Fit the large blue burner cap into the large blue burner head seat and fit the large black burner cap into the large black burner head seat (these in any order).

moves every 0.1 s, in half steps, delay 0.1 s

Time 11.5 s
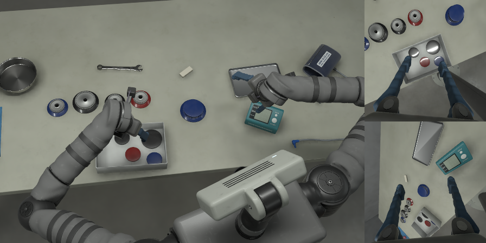C562 R573851469485586548562546436124e666796432 L479861435511595528590502456080e421825356

L552562536466520518500
L542572528466520518500
L527574519475514513500
L516568511485508506500e536502532
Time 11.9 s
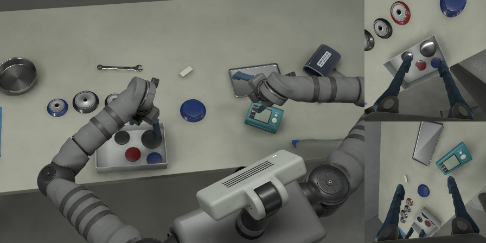C562 R573851469486587548562546436124e665796432 L488870442504600509585501447080e433818375

L508548505e513504511
hold
hold
hold
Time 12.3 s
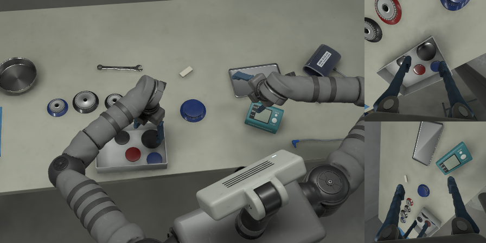C562 R573851469486587548562546436124e665796432 L491880444500600499582500442080e438818379

hold
hold
hold
L500510500500502500500
L503522501500504500500
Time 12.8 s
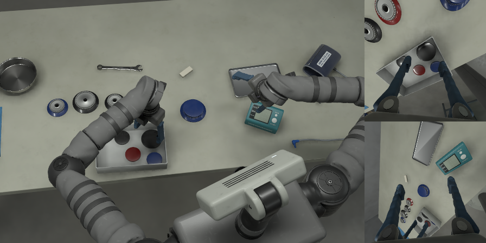C562 R573851469486587548562546436124e665796432 L491881443500600500582500442080e438818379

L503540501
L501550502
L500556500
L500558500
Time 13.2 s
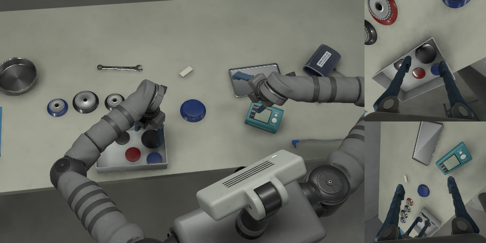C562 R573851469486587548562546436124e665796432 L491887444500600499581499441080e439821379

L500554500
L500546500
L500532500
L500518500503502501500
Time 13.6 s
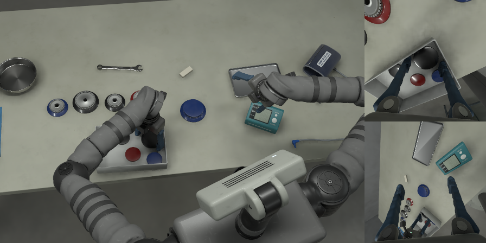C562 R573851469486587548562546436124e665796432 L491896444500600499581499441080e440826378

L501506497500508500500
L502502496500518500500
L503500498500524500500
L503500498500524500500
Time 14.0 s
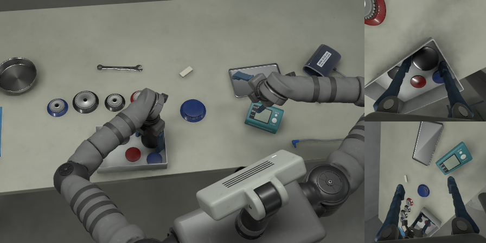C562 R573851469486587548562546436124e665796432 L492897443500600500577500436080e440827378

L503500498500518500500
L501502497
hold
hold
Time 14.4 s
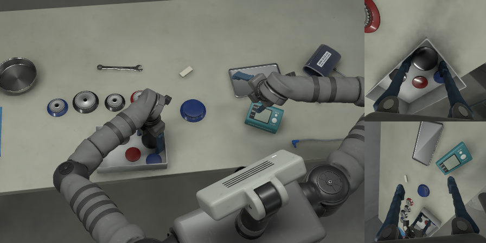C562 R573851469486587548562546436124e665796432 L492898443500600500570500429080e440826378

hold
L500500500500500500488
hold
hold
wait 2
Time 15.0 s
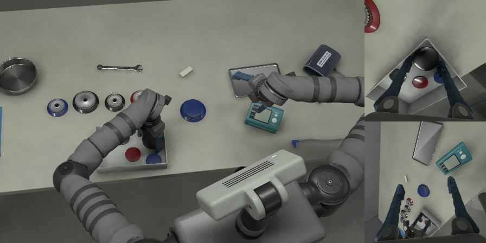C562 R573851469486587548562546436124e665796432 L492898443500600500570500429073e440826378

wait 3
L500482500
L499462498e494486501
L497428499
L495406499502496499500
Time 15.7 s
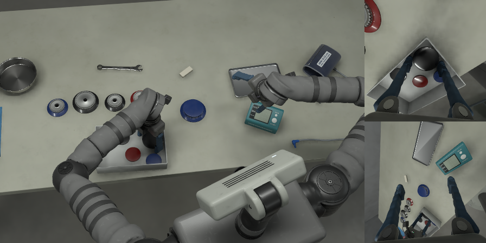C562 R573851469486587548562546436124e665796432 L492895443500600500570500429072e439825378

L476398510503486498500
L455406522507474496500
L425436542509466495500
L406468556511464496500
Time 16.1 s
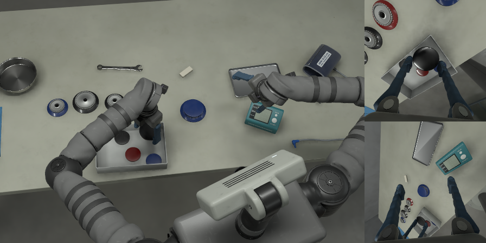C562 R573851469485587548562546436124e665796432 L488879444501600502575501434072e435817378

L392490565510464497500
L388498567511462496500e488510484
L388500569512462497500
L388500569512462497500
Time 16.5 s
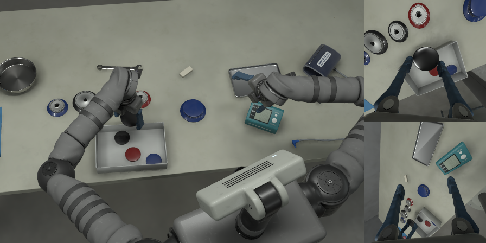C562 R573851469486587548562546436124e665796432 L471875454503600508587501451072e432815375

L386500570512462497500
L386500570512462497500
L387500568514462496500
L389504568515464498500
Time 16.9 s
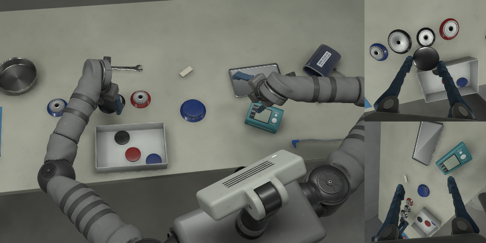C562 R573851469486587548562546436124e665796432 L452876466503599514596501473072e432816375

L399522560513464499500
L413544554512466497500
L443560537509476499500
L468562521
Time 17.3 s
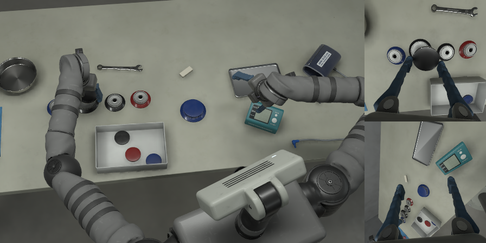C562 R573851469486587548562546436124e665796432 L434879476502598522600500494072e436816379

L489544509504496502500
hold
hold
hold
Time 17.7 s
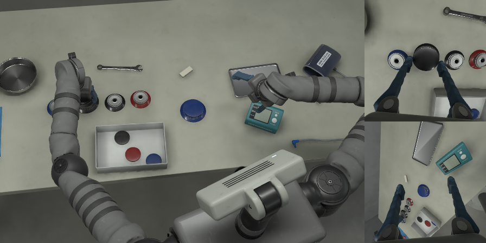C562 R573851469486587548562546436124e665796432 L430887479500597524600500499072e440820380

hold
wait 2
L504510500
L507520500
L507526500
